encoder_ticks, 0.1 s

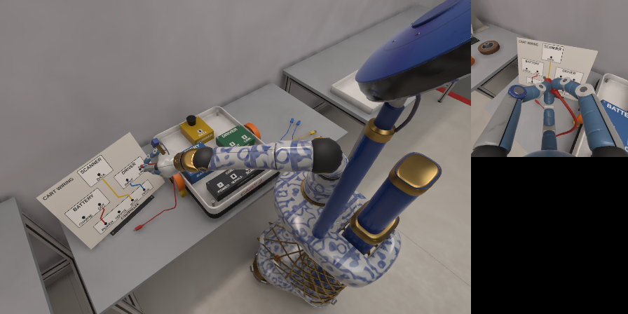R joints 69 -38 114 97 23 7 137, 435 546 1120, 74 51 -45, 29 -84 -47, 4, tips 0 -5 144, 11 6 146, -12 6 146. Torso joints 503. Base. Camera -183 661 1824, 50 -41 -76, -63 -78 1
2828,1617,3346,3156,2304,2123,3603,4,0,-5,144,11,6,146,-12,6,146,503,0,0,2048

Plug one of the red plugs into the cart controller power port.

2808,1617,3328,3178,2277,2141,3573,6,0,0,142,-16,-2,128,16,-2,128,503,0,0,2048
